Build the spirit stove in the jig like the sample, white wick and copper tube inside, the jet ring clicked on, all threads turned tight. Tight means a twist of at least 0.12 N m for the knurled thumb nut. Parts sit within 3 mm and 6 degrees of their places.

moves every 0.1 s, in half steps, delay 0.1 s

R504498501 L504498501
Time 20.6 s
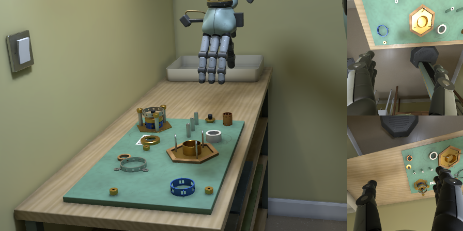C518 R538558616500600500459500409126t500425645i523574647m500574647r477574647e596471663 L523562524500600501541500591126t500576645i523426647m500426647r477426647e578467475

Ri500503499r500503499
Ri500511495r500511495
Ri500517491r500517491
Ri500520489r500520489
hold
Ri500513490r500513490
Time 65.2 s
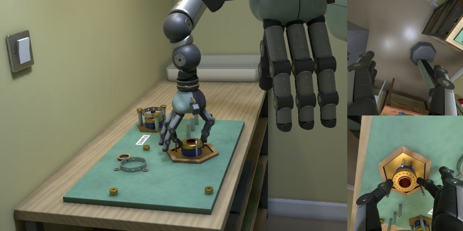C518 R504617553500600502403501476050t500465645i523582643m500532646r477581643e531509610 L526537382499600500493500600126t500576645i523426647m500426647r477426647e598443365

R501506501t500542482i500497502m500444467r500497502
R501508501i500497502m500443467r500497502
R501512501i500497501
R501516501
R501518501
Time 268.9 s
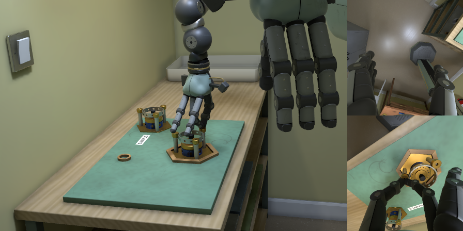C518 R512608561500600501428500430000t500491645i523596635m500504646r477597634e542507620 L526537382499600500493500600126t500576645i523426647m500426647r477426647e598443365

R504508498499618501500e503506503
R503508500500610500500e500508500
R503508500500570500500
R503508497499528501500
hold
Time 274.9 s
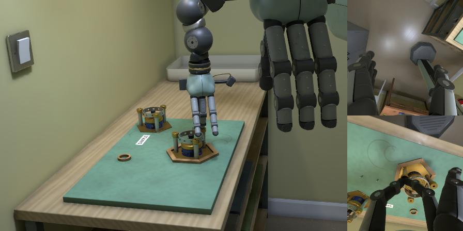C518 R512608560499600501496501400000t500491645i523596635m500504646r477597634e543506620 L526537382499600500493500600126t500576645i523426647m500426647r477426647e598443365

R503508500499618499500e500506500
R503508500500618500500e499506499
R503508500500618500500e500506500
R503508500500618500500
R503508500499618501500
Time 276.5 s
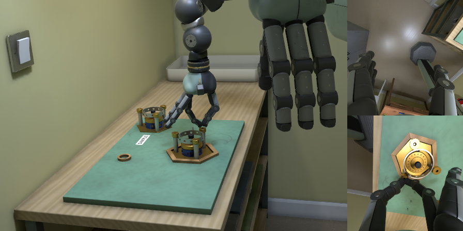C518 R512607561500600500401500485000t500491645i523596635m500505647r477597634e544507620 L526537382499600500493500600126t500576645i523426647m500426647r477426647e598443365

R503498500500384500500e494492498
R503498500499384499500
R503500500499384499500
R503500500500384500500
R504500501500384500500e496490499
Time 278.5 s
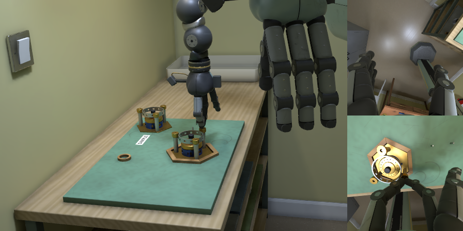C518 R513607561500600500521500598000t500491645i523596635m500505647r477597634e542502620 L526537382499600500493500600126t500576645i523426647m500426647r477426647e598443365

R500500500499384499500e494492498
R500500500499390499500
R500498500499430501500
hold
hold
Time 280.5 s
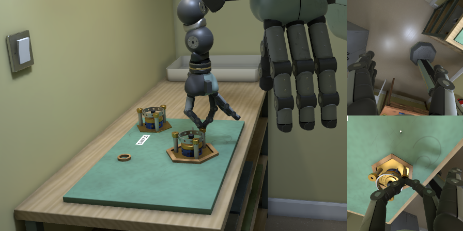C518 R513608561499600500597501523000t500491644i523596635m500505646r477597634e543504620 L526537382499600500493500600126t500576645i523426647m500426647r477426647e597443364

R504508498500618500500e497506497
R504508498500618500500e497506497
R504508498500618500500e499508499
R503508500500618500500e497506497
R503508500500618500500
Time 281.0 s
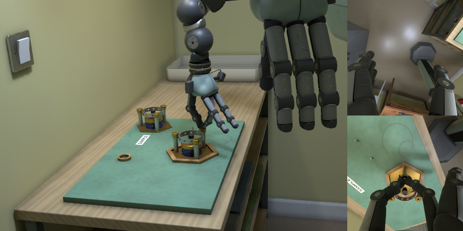C518 R513608560499600500566501424000t500491645i523596635m500504646r477597634e543506620 L526537382499600500493500600126t500576645i523426647m500426647r477426647e598443365

R503508500500620500500
R503508500499618499500
R503508500499618499500
R503508500500620500500e500508500
R503508500500620500500e499504499
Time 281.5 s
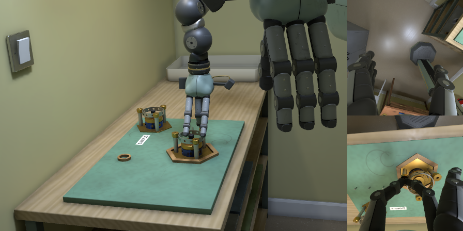C518 R512608561500600500453500412000t500491645i523596635m500504646r477597634e543508620 L526537382499600500493500600126t500576645i523426647m500426647r477426647e598443365

R503508500499618501500e503508500
R504508501499618501500e506508502
R503508500500618500500e501508501
R503508500500610500500e501508501
R503508500500570500500
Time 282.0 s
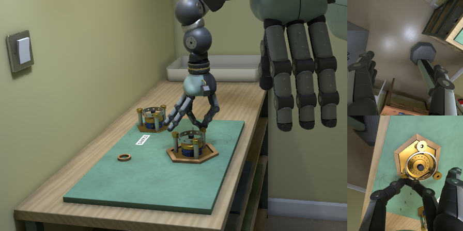C518 R512608561500600500401500490000t500491645i523596635m500504646r477597634e544508620 L526537382499600500493500600126t500576645i523426647m500426647r477426647e598443365

R504508498500526500500
hold
hold
hold
R501500499
R501492499499492501500
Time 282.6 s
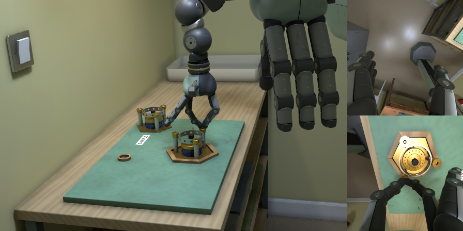C518 R512608561500600500402500521000t500491645i523596635m500505647r477597634e544509620 L526537382499600500493500600126t500576645i523426647m500426647r477426647e598443365

R501492499499452501500
R501494499500410500500
R504498498500388500500e493492496
R504498498499384499500
R503498500499382499500
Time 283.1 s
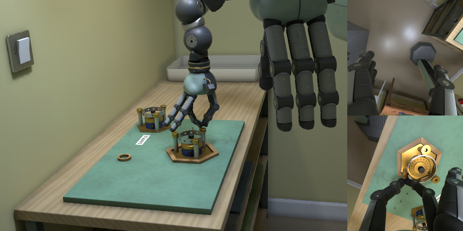C518 R513607561500600500416500445000t500491645i523596635m500505647r477597634e544508620 L526537382499600500493500600126t500576645i523426647m500426647r477426647e598443365

R501500499500384500500
R503500500500384500500e494494498
R503498500499384499500
R503498500499384499500
R503500500499384501500e497494497
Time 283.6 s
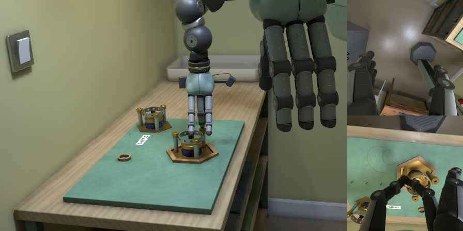C518 R513607560500600500498500400000t500491645i523596635m500505647r477597634e543507620 L526537382499600500493500600126t500576645i523426647m500426647r477426647e598443365

R504500501499382501500
R504498501500382500500
R504500501500382500500
R503500503499382499500e496492496
R503500503499384499500
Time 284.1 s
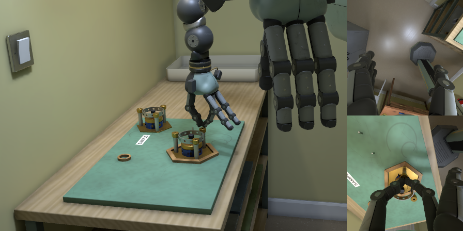C518 R513607560500600500588500453000t500491645i523596635m500505647r477597634e543506620 L526537382499600500493500600126t500576645i523426647m500426647r477426647e598443365

R501498501500384500500
R503500503500384500500
R501498501500382500500e496492499
R501498501500384500500
R500498500500384500500
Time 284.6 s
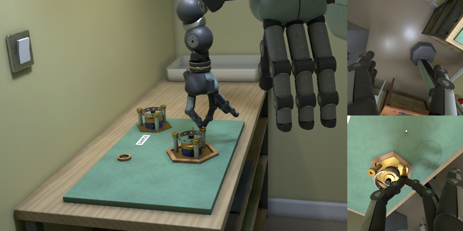C518 R513607561500600500582500557000t500491645i523596635m500505647r477597634e543504620 L526537382499600500493500600126t500576645i523426647m500426647r477426647e598443364

R500500503499382499500e496494496
R500498503499382499500
R500498500497384500500
R500500500497384500500e497494497
R500500500500384500500
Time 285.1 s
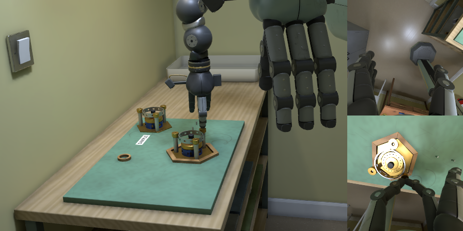C518 R513607561500600500487500599000t500491645i523596635m500505647r477597634e542502620 L526537382499600500493500600126t500576645i523426647m500426647r477426647e598443364

R500498500500392500500
R503498500500432500500
R503498500500476500500
hold
hold
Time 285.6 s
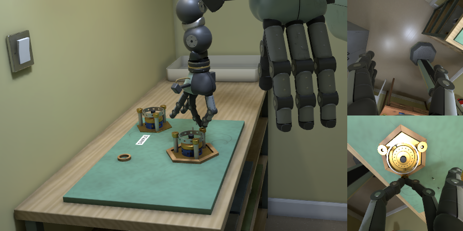C518 R512607561500600500431500573000t500491645i523596635m500505647r477597634e541501619 L526537382499600500493500600126t500576645i523426647m500426647r477426647e598443365

R501508501
R501516501500508500500
R501512501500548500500e494504495
R501510501499592501500e500502500
R501510501501612501500
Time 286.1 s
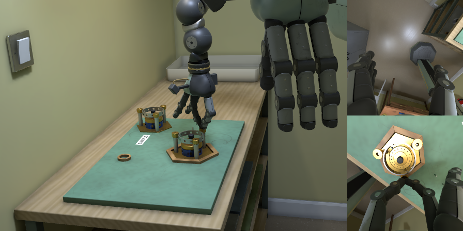C518 R513608561500600500460500592000t500491645i523596635m500505647r477597634e541502619 L526537381499600500493499600126t500576645i523426647m500426647r477426647e598443365

R503510500501618501500
R503510500500620500500
R503510500500618500500
R503510500500618500500e499508499
R503510500500618500500e497504497
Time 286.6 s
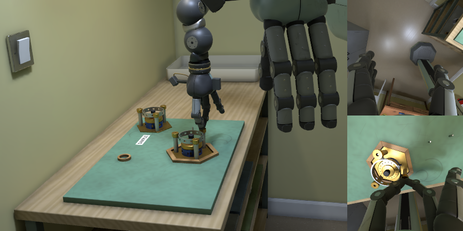C518 R513608561500600500554500584000t500492644i523596635m500506647r477597634e542504620 L526537382499600500493500600126t500576645i523426647m500426647r477426647e597443365

R504510498500618500500
R504510498500618500500
R504510498500620500500
R503508497500618500500
R503508497500618500500e494506495
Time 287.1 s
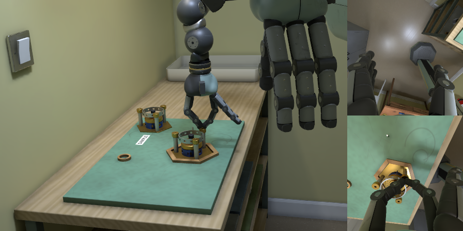C518 R513608561499600500598501481000t500492644i523596635m500505646r477597634e543506620 L526537382499600500493500600126t500576645i523426647m500426647r477426647e598443365

R503508497500620500500
R501508499500618500500
R501508499499618499500
R503508500499620499500
R503508500500618500500e497506497
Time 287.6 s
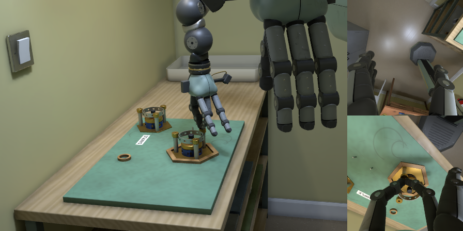C518 R512608560499600500528500404000t500491645i523596635m500504646r477597634e543508620 L526537382499600500493500600126t500576645i523426647m500426647r477426647e598443365

R504508501500618500500e497506495
R504508501500618500500e499504499
R504508501499618499500
R504508501499618499500
R506508500500618500500
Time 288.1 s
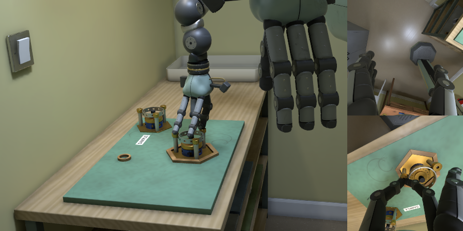C518 R512608561500600500436500424000t500491645i523596635m500504646r477597634e543508620 L526537382499600500493500600126t500576645i523426647m500426647r477426647e598443365

R504508498500620500500
R504508498499620501500e501506499
R504508498499610501500e501504499
R503508497500568500500
R503508497500526500500
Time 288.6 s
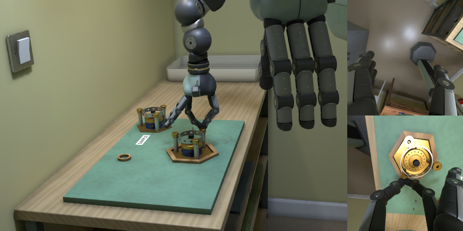C518 R512608561500600500401500516000t500491644i523596635m500504646r477597634e544509621 L526537382499600500493500600126t500576645i523426647m500426647r477426647e598443365

hold
hold
R503500497
R501492496499492501500
R501492496499452501500
R501494499500408500500
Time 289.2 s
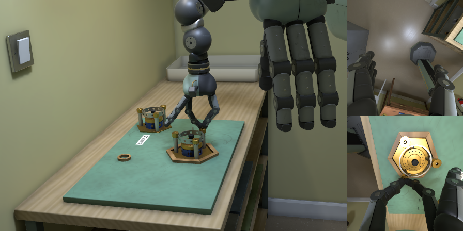C518 R512608561500600500401500514000t500491645i523596635m500505647r477597634e544509621 L526537382499600500493500600126t500576645i523426647m500426647r477426647e598443365

R503498500500388500500e494492498
R501498499499384499500
R504498498499384499500
R503500500500384500500
R503500500500384500500e494494498
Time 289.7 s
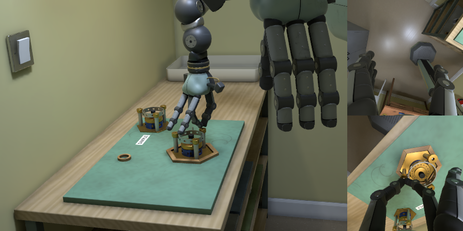C518 R512607560500600500430500429000t500491645i523596635m500505647r477597634e544508620 L526537382499600500493500600126t500576645i523426647m500426647r477426647e598443365

R504500498499384499500
R506498500499384499500
R504498501500382500500e497492500
R504498501500384500500
R503500500499384499500
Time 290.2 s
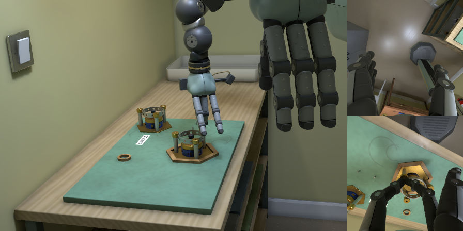C518 R513607560500600500531500405000t500491645i523596635m500505647r477597634e543507620 L526537382499600500493500600126t500576645i523426647m500426647r477426647e598443365

R503500503499384499500
R503500503499384501500e499492499
R503498503499382501500
R503498503500384500500
R501498501500384500500
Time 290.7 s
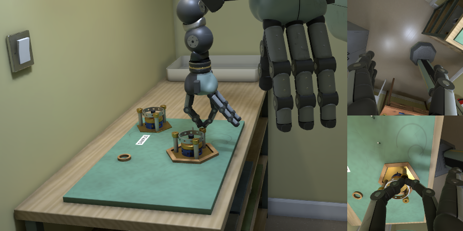C518 R513607561500600500599500484000t500491645i523596635m500505647r477597634e543505620 L526537382499600500493500600126t500576645i523426647m500426647r477426647e598443365

R501500501500384500500e496490499
R500500503499382499500
R500500503499382499500
R501498501500384500500
R501498501499384501500
